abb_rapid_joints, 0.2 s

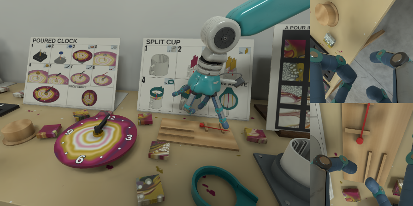R joints 69 80 -93 116 74 -57 -41, 412 -372 930, 16 -1 -99, -12 99 -3, 22, tips 0 -17 112, 93 0 111, 0 17 112, -93 0 111. L joints 36 37 -31 120 36 -98 87, 481 203 1006, 50 -9 -86, -74 -57 -36, 32, tips 0 26 122, 19 0 91, 0 -20 123, -19 0 91. Torso joints 533. Base. Head -34 27. Camera 152 -50 1157, 74 -49 -45, -55 -83 0
T_ROB_R: MoveAbsJ [69.4,79.8,-92.6,115.5,73.5,-56.6,-40.5], vmax, fine, tool0;
T_ROB_R: g_MoveTo 21.6;
T_ROB_R: Set_thumb [0.0,-17.5,111.7];
T_ROB_R: Set_index [93.4,0.0,111.1];
T_ROB_R: Set_middle [0.0,17.5,111.7];
T_ROB_R: Set_ring [-93.0,0.0,111.4];
T_ROB_L: MoveAbsJ [35.7,36.9,-30.6,119.8,35.6,-98.2,87.0], vmax, fine, tool0;
T_ROB_L: g_MoveTo 32.4;
T_ROB_L: Set_thumb [0.0,25.9,122.2];
T_ROB_L: Set_index [19.4,0.0,91.0];
T_ROB_L: Set_middle [0.0,-19.9,122.9];
T_ROB_L: Set_ring [-19.4,0.0,91.0];
Set_torso [533.4];
Set_base [0.0,0.0,0.0];
Set_head [-33.5,27.0];

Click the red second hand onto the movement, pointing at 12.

T_ROB_R: MoveAbsJ [69.4,79.0,-93.7,108.4,84.5,-59.0,-58.8], vmax, fine, tool0;
T_ROB_R: g_MoveTo 21.2;
T_ROB_R: Set_thumb [0.0,-17.0,111.6];
T_ROB_R: Set_index [96.0,0.0,108.5];
T_ROB_R: Set_middle [0.0,17.1,111.6];
T_ROB_R: Set_ring [-95.9,0.0,108.5];
T_ROB_L: g_MoveTo 32.0;
T_ROB_L: Set_thumb [0.0,24.9,121.5];
T_ROB_L: Set_index [19.9,0.0,91.4];
T_ROB_L: Set_middle [0.0,-19.8,122.4];
T_ROB_L: Set_ring [-19.9,0.0,91.4];
Set_head [-33.4,27.0];
